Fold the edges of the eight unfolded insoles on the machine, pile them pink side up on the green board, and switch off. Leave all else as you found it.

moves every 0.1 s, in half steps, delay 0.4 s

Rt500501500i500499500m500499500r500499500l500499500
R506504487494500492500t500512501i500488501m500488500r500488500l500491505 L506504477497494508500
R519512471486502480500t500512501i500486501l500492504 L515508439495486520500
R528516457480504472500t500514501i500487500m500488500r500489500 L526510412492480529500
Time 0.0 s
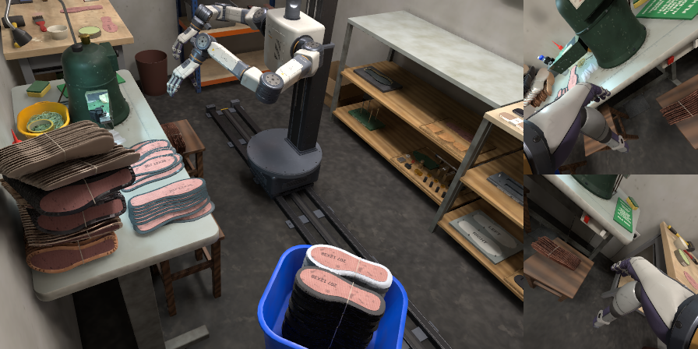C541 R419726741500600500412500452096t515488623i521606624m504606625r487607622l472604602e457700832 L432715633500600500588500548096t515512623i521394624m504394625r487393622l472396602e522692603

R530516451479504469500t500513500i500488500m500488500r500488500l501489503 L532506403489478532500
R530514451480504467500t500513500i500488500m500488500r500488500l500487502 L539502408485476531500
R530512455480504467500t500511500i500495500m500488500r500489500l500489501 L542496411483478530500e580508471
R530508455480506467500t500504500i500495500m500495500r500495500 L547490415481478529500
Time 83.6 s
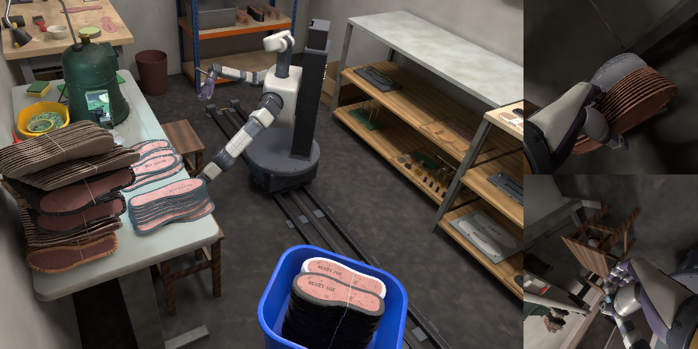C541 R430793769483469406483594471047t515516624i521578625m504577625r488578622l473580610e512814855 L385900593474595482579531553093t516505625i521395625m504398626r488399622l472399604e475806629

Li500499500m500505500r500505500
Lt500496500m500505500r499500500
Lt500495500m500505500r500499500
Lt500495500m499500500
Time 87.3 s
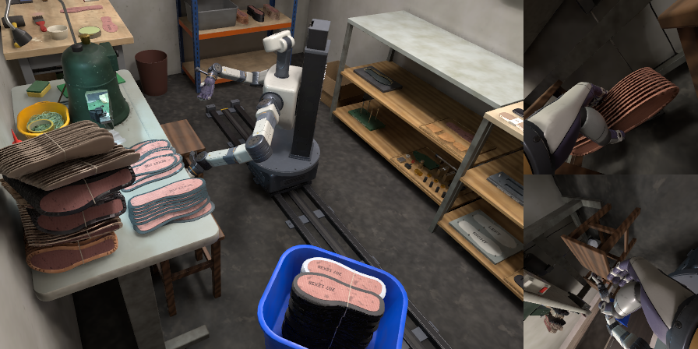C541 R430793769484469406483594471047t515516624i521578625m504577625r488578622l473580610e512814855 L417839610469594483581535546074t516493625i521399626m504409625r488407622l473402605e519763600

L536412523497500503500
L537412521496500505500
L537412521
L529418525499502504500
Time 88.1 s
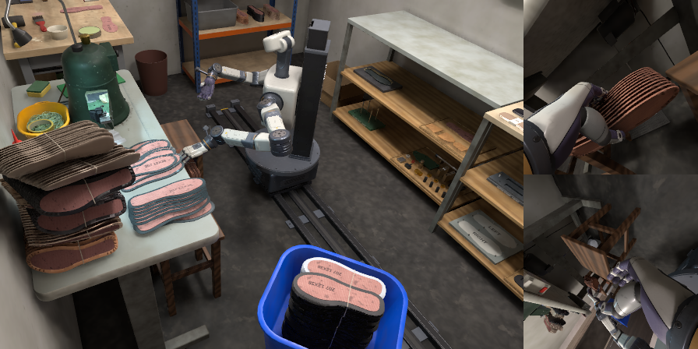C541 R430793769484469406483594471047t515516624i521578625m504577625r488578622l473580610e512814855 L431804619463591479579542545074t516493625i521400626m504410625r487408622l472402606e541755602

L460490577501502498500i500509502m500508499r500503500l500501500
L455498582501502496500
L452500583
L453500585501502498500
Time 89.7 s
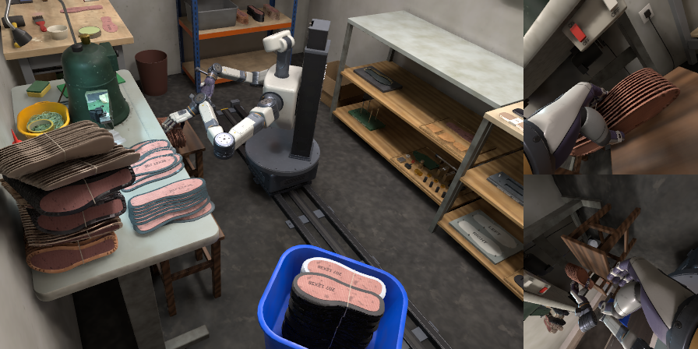C541 R430793769483469406483594472047t515516624i521578625m504577625r488578622l473580610e512814855 L404800675467593483582537543074t515494625i521400626m504410625r488408622l473402606e475776618

Ll499498499
L500502500l499494497
hold
hold
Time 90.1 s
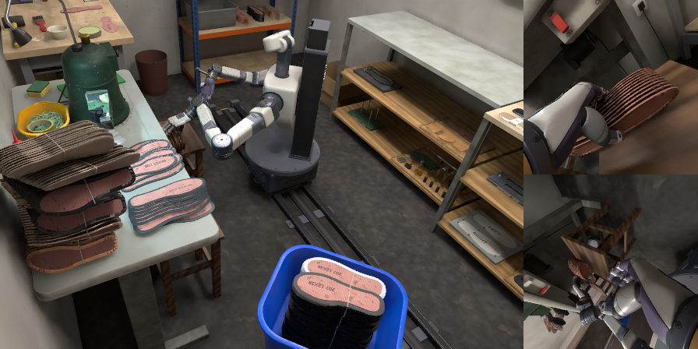C541 R430794769483469406483594472047t515516624i521578625m504577625r488578622l473580610e512814855 L404808676472595486584531543074t515493625i521399626m504409626r488408622l472402605e475779619

L500500500m500510499l501501501
L500504500
L500508500
L502510501i500508502l500499499
L502510501
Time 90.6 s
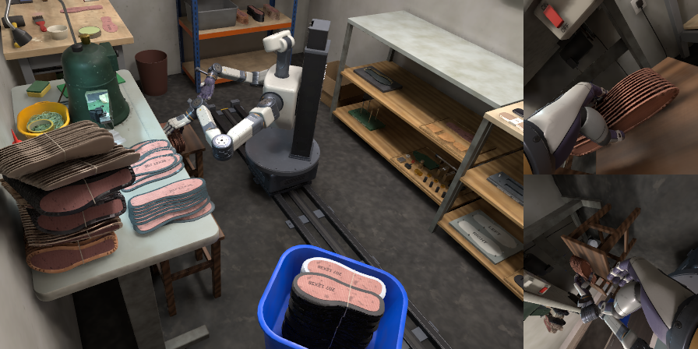C541 R430793769483469406483594472047t515516624i521578625m504577625r488578622l473580610e512814855 L404809676472595486585531543074t515493625i521399626m504409626r487407621l471396602e475779619

L500498500
Lt501464493l500497498
hold
hold
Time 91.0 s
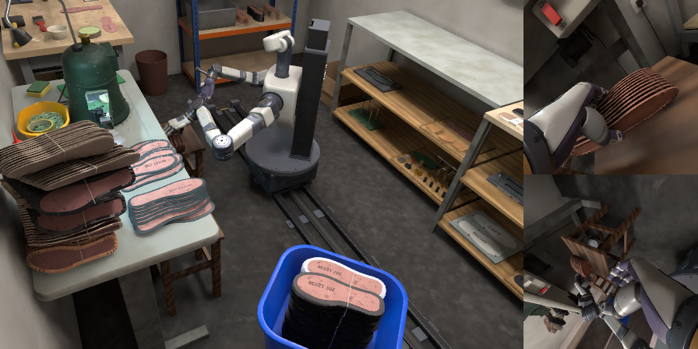C541 R430793769483469406483594472047t515516624i521578625m504577625r488578622l473580610e512814855 L404810676472595486584531544074t515492625i521399626m504409626r487407621l472398603e475780618

hold
hold
Lt500478498i500506502m500507500r500503501
Lt500496500i500501500m500501500r500501500
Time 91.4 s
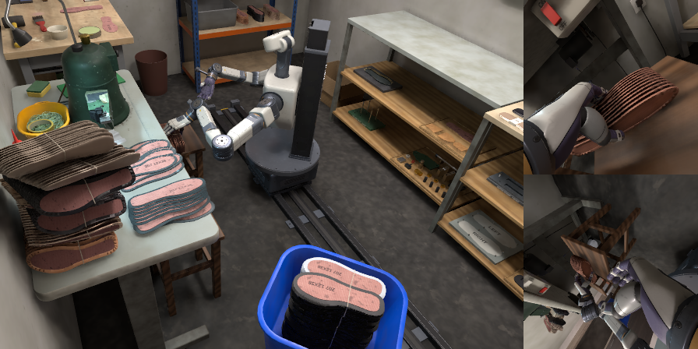C541 R430794769483469406483594472047t515516624i521578625m504577625r488578622l473580610e512814855 L404810676472595486585531543074t515492625i521398625m504409626r487407621l472394601e475780619

Lt500502500i500499500m500498500r500498500l500498499
L502500501t500503500i500495498m500496500r500496500l500496497
Lt500508499i500490496m500491500r500492500l500492494
Lt501518498i500483490m500489500r500492500l500491493
Lt500513499m500495500r500496500l500495496
Lt500505499i500496496m500499499l500501501
Lt500498501i500505503l500506505
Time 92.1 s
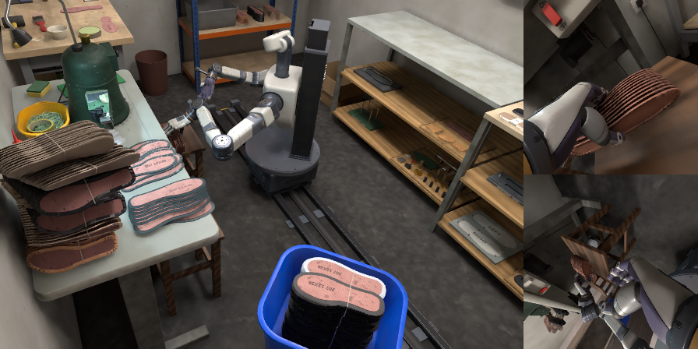C541 R430793769483469406483594472047t515516624i521578625m504577625r488578622l473580610e512814855 L404810676472595486584531544079t515496625i521397625m503407626r487405622l472392599e475780619

Lt500498501i500509506l500508506
Li500510506l499506505
Li500510504l499504503
Lt500499500i500508503l499504503
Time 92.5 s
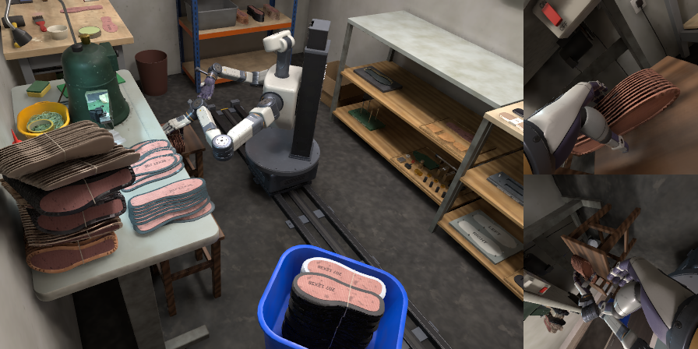C541 R430793769483469406483594472047t515516624i521578625m504577625r488578622l473580610e512814855 L404810676472595486584531543096t515511623i521382617m503399626r487398622l472385594e475780619

L500498500t500504499i500499500m501494500r500495500l500502502
L500478500t500513494i500486493m501483493r500485494l501494495
L500452500t505519490i500480489m500485493r500482490l501488490
L502436494t501514491i500488491m500489493
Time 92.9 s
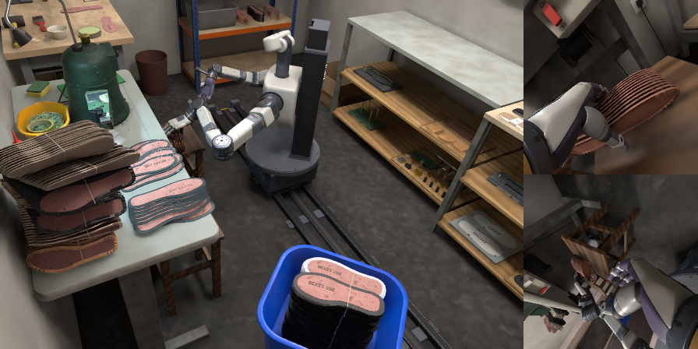C541 R430793769483469406483594472047t515516624i521578625m504577625r488578622l473580610e512814855 L404810676472595486584531543096t515509624i521394624m503399625r487398622l471393600e475780619

L506438487t500508495i500496496m500494496l499492493
L516452472499498502500t497502498i501498496r500498499l499495495
L526464456i500498498l499497497
L538478435497498503500l499497497
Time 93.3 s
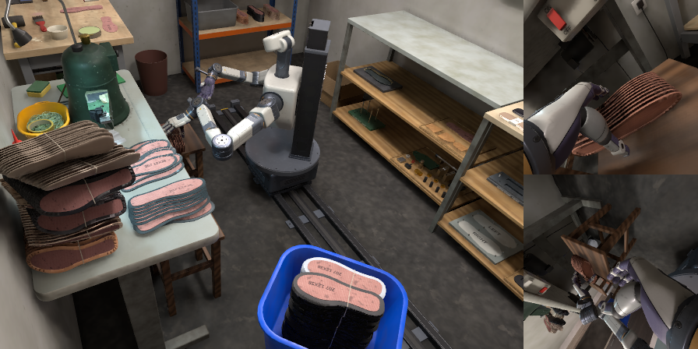C541 R430793769483469406483594471047t515516624i521578625m504577625r488578622l473580610e512814855 L404806676472595486584531544096t516520619i521386621m504385620r487385616l473391599e475779619

L545490418496498505500l499497497
L551500408496498505500
L554502405498498506500
L558502401498498506500
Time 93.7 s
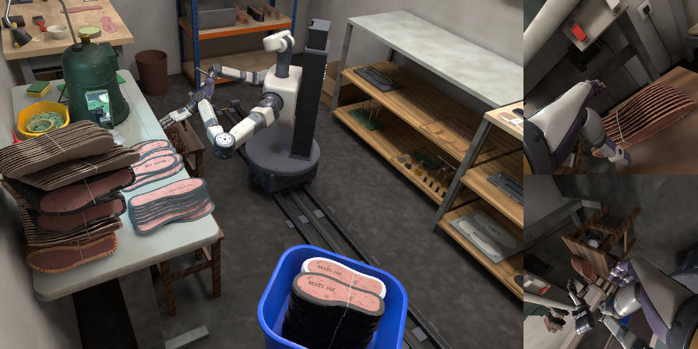C541 R430793769483469406483594471047t515516624i521578625m504577625r488578622l473580610e512814855 L407795671471595485584532544096t516527614i521380615m504379616r487378612l473385595e478775615

L557502403498500506500l499497497
L557504403496500505500e650450482
L555504403495498507500
L542512411l499497497
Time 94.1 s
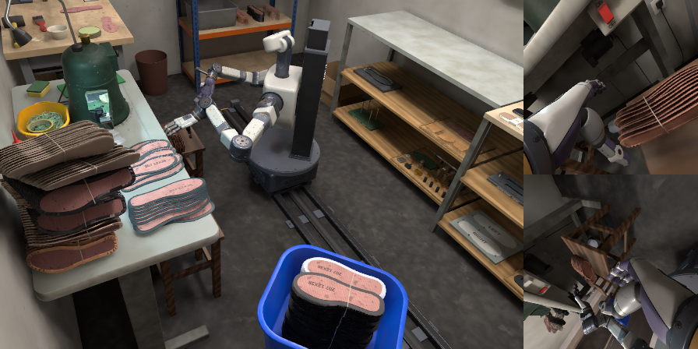C541 R430793769483469406483594471047t515516624i521578625m504577625r488578622l473580610e512814855 L416794653468593483582536544096t515527614i521379614m504379616r487378612l472385594e500768604

L527522416499498502500
L504536427
L484550437501498498500
L461566448502500494500
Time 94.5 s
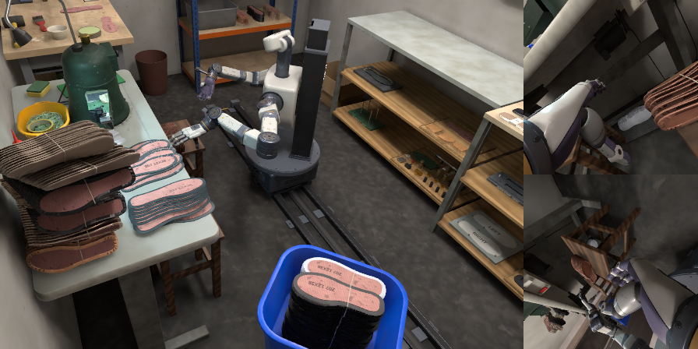C541 R430793769484469406483594472047t515516624i521578625m504577625r488578622l473580610e512814855 L427795634464591480580541544096t515527614i521379614m504379616r487378612l472385594e529758600

L445576458505500491500
L437582461505500491500
L433584462505500491500
L433580462505500491500
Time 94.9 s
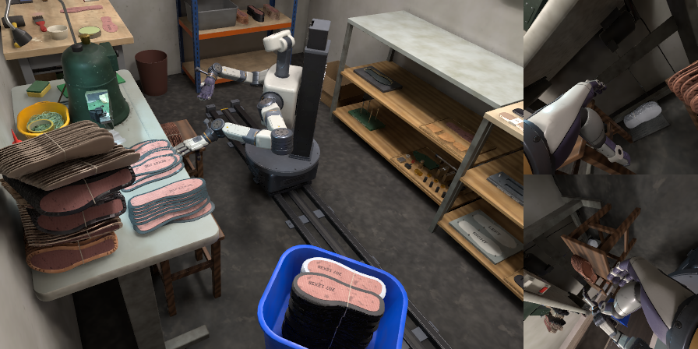C541 R430793769483469406483594472047t515516624i521578625m504577625r488578622l473580610e512814855 L428803618465591480580541545096t515527614i521379614m504379616r487378612l472385594e538754601

L430578459505498491500
L428574456503498492500
L425570455503500492500
L423566454505500493500
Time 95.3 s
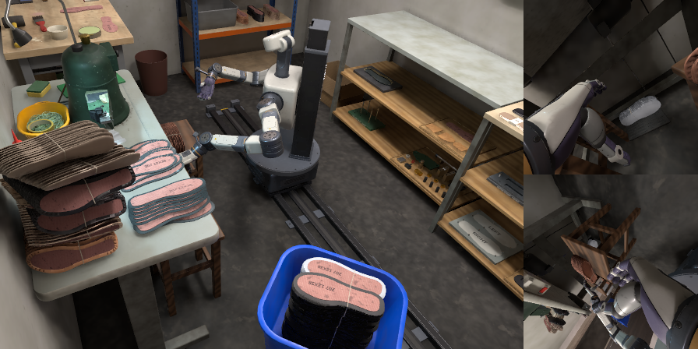C541 R430793769483469406483594472047t515516624i521578625m504577625r488578622l473580610e512814855 L416819610470594484582534546096t515527614i521379614m504379616r487378612l472385594e524759600

L423562454505500493500
L446542466
L474518484
hold
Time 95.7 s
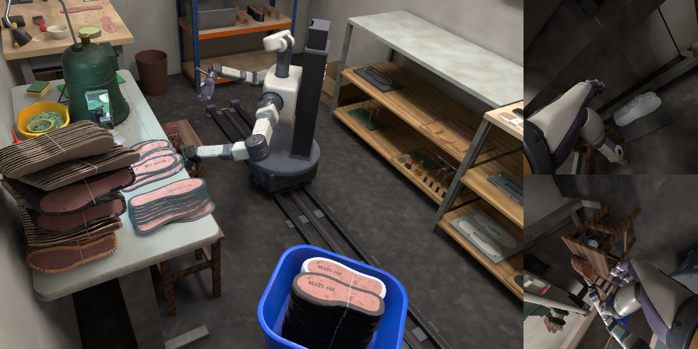C541 R430793769483469406483594472047t515516624i521578625m504577625r488578622l473580610e512814855 L404833602476596486584528547096t515527614i521379614m504379616r487378612l472385594e512765601

hold
hold
R500502500 L500502500
R500512500e500514500 L500512500e500512500
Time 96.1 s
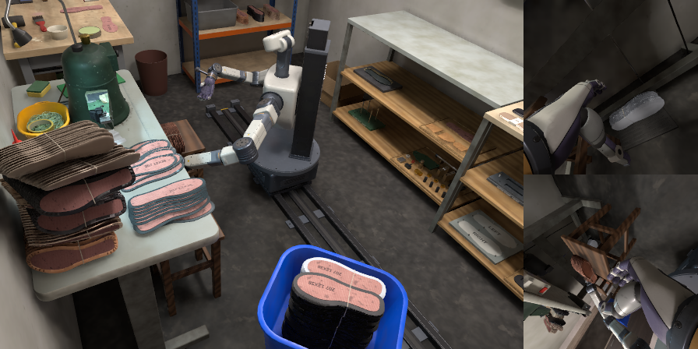C541 R430793769483469406483594472047t515516624i521578625m504577625r488578622l473580610e512814855 L393842595479597488585524547096t515527614i521379614m504379616r487378612l472385594e501771604

R500528500e500530500 L500526500e500530500
R500544500e500544500 L500542500e500544500
R500554500e503548499 L500554500e497548501
R500554500e503548499 L500554500e496546501
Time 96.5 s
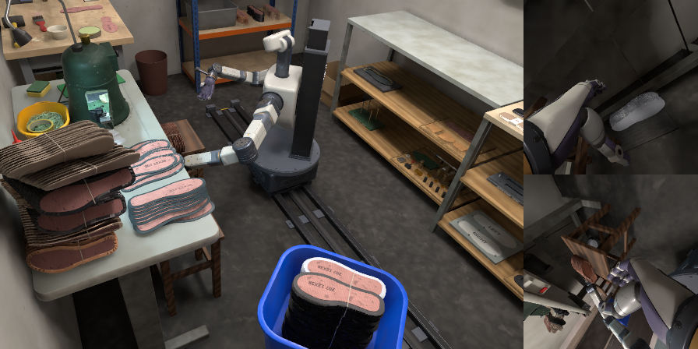C541 R430794769483469406483594471047t515516624i521578625m504577625r488578622l473580610e512814855 L393842595479597488585525547096t515527614i521379614m504379616r487378612l472385594e501771604

R500548500e500546500 L499548502e497544501
R500544500e500546500 L500544500e500546500
R500546500e500546500 L500546500e500546500
R500546500e500544500 L501548498e500546500
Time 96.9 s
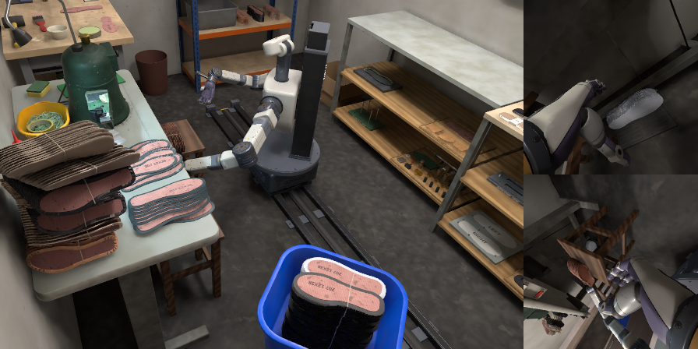C541 R430801769484469406483594472047t515516624i521578625m504577625r488578622l473580610e513821855 L393849595479597488585525547096t515527614i521379614m504379616r487378612l472385594e501778604

R500542500e500542500 L497542501e500544500
R500534500e497538501 L500536500e503540499
R500522500e495532502 L502524501e504534499
R500510500 L500508500
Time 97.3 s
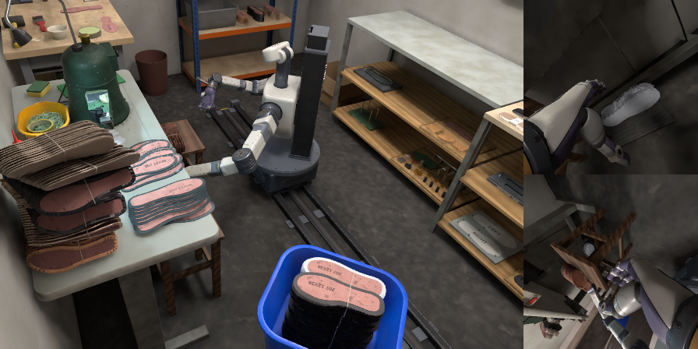C541 R430811769483469406483594472047t515516624i521578625m504577625r488578622l473580610e513830855 L393859595479597488585524547096t515527614i521379614m504379616r487378612l472385594e501787604

hold
hold
hold
hold
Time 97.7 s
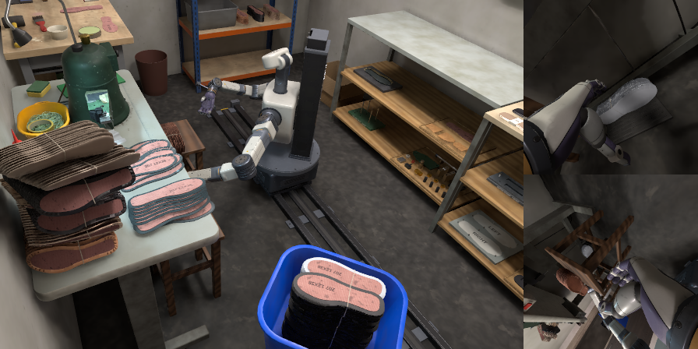C541 R430818769483469406483594471047t515516624i521578625m504578625r488578622l473580610e512838855 L393866595479597488585525547096t515527614i521379614m504379616r487378612l472385594e501795604

L473514493
L443528487
L425538484
L427534483500500500500
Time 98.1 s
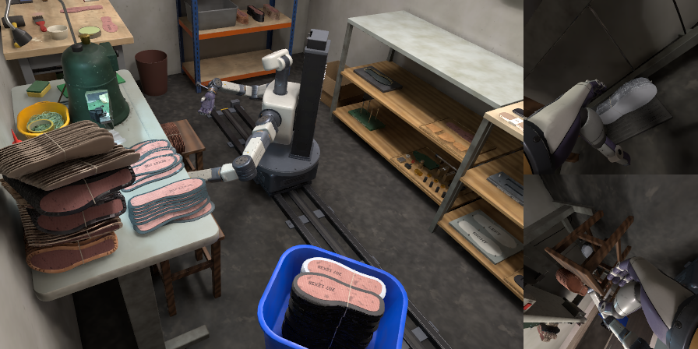C541 R430818769483469406483594472047t515516624i521578625m504577625r488578622l473580610e512839855 L393866595479597488585525547096t515527614i521379614m504379616r487378612l472385594e501796604

L431534485500500500500
L439536485
L451538487
L463540489
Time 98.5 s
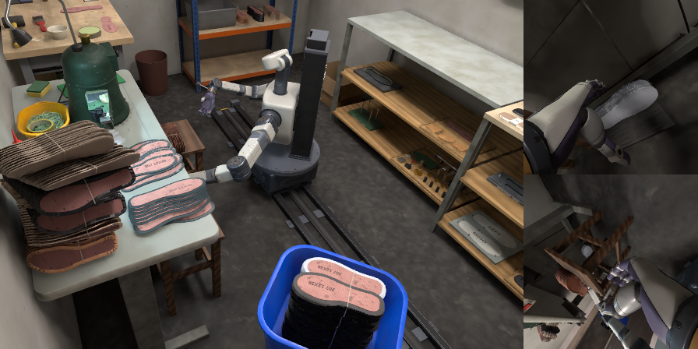C541 R430819769483469406483594472047t515516624i521578625m504577625r488578622l473580610e512839855 L384871593479597488585524547096t515527614i521379614m504379616r487378612l472385594e493800607

L475544491
L484542492
L491526495
hold
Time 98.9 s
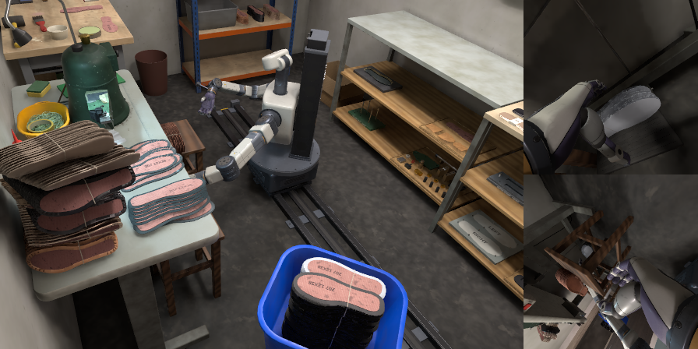C541 R430819769483469406483594472047t515516624i521578625m504577625r488578622l473580610e512839855 L372878591479597489585524547096t515527614i521379614m504379616r487378612l472385594e480808615

hold
hold
hold
L500504500
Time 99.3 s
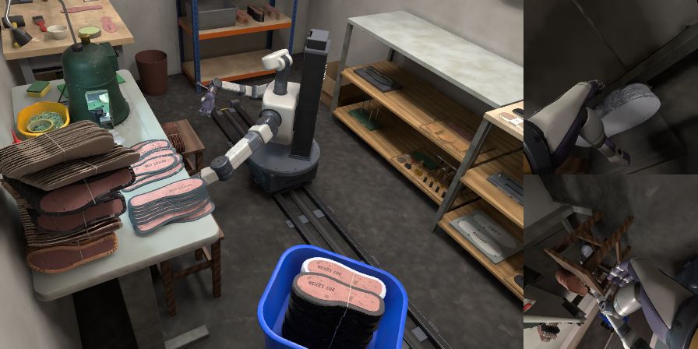C541 R430819769483469406483594472047t515516624i521578625m504577625r488578622l473580610e512839855 L368886589479597489585524547096t515527614i521379614m504379616r487378612l472385594e474813621

L500508500
L500512500
L500512500
L500512500
L500512500
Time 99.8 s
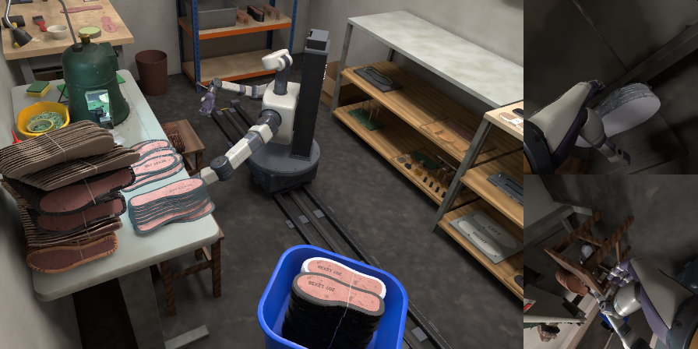C541 R430819769483469406483594471047t515516624i521578625m504577625r488578622l473580610e512839855 L368886589479597488585524547096t515527614i521379614m504379616r487378612l472385594e474813621

L500512500
L500512500
L500512500
L500512500
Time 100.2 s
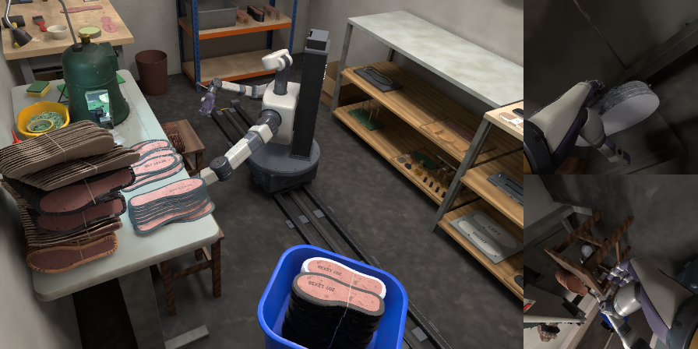C541 R430819769483469406483594472047t515516624i521578625m504577625r488578622l473580610e512839855 L368888589479597488585524547096t515527614i521379614m504379616r487378612l472385594e473814622

L500514500
L500500500i501502501
L501496503
hold
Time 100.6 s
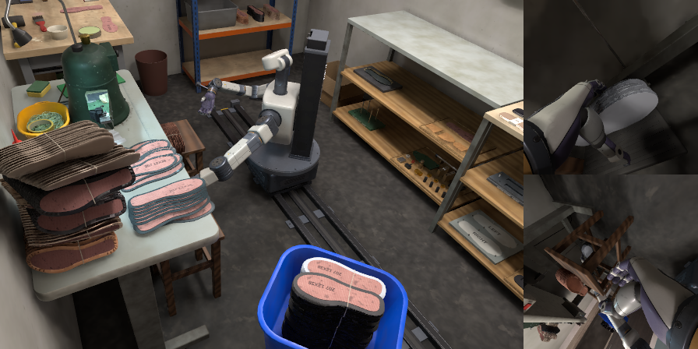C541 R430819769483469406483594471047t515516624i521578625m504577625r488578622l473580610e512839855 L368890589479597488585524547096t515527614i521378614m504379616r487378612l472385594e473816624

Li500502502
hold
Li500503502
Li500503501m500502501
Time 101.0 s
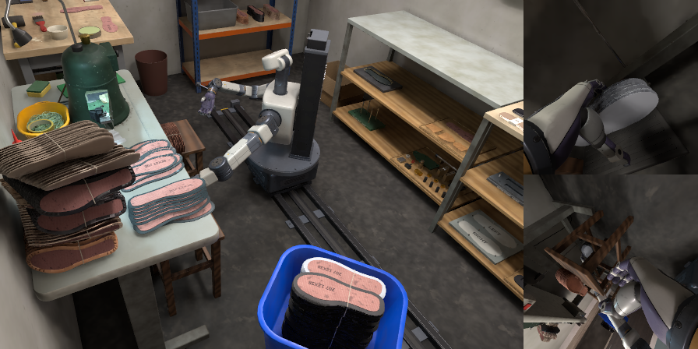C541 R430819769483469406483594471047t515516624i521578625m504577625r488578622l473580610e512839855 L368890589479597488585524547096t515527614i521378614m504378616r487378612l472385594e473816624

L497502501
L496506501i500503501
L496510501
L500512500
L502514501
L502514501
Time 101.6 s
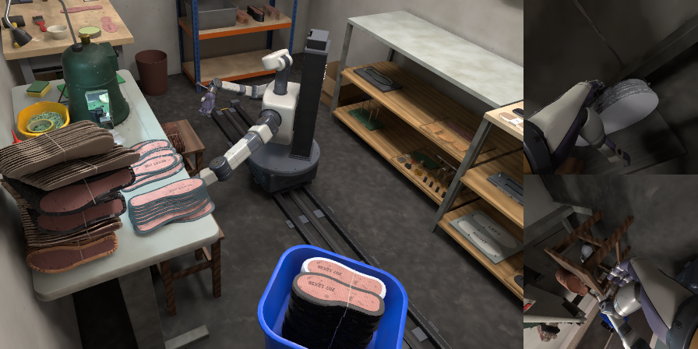C541 R430819769483469406483594471047t515516624i521578625m504577625r488578622l473580610e512839855 L368890589479597488585524547096t515527614i521379615m504379616r487378612l472384594e472816624

hold
hold
hold
L509502503i500505503m499501500
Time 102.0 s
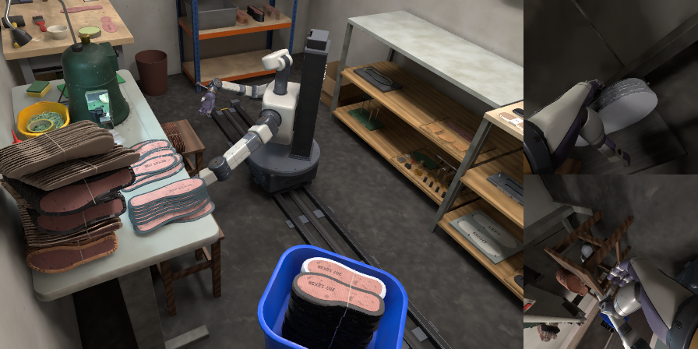C541 R430819769483469406483594471047t515516624i521578625m504577625r488578622l473580610e512839855 L367892589478597488585525547096t515527614i521378614m504379616r487378612l472384594e471818626

L516500508
L520498509
L522498510501500496500i501506504
L522498510i501507504m500502500
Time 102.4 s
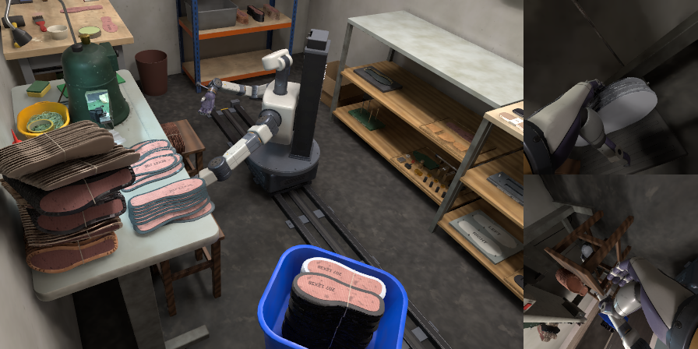C541 R430819769483469406483594471047t515516624i521578625m504577625r488578622l473580610e512839855 L368892589478597488585525547096t515527614i521377613m504379616r487378612l472384594e471818625

L522498510r501501500
L521500512i500507503
L521498512
L521498512m501500500
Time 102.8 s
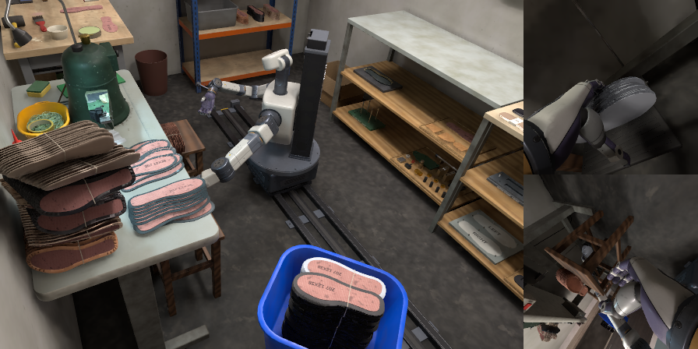C541 R430818769484469406483594471047t515516624i521578625m504577625r488578622l473580610e512839855 L371890591479597488585524547096t515527614i521378614m504378616r487378612l472384594e476815620

L522500510r499500500
L519500511m500499501
L518498508i500502501m500499500
L516494508
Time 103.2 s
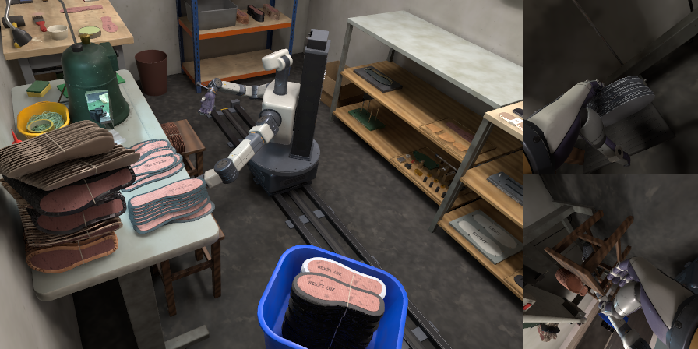C541 R430819769484469406483594471047t515516624i521578625m504577625r488578622l473580610e512839855 L375889593479597488585524547096t515527614i521381615m504380615r488379612l472384593e480813617

L514496507i500497499
L513498506i500496498
L513498506
L513498506i500498499
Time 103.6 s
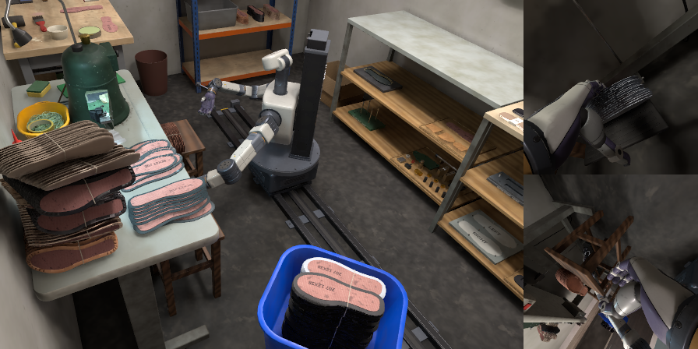C541 R430819769483469406483594471047t515516624i521578625m504577625r488578622l473580610e512839855 L378889595480597488585523547096t515527614i521384617m504379616r487379612l472384593e483812614

L511498506
L509500505
L509500505
L509500505
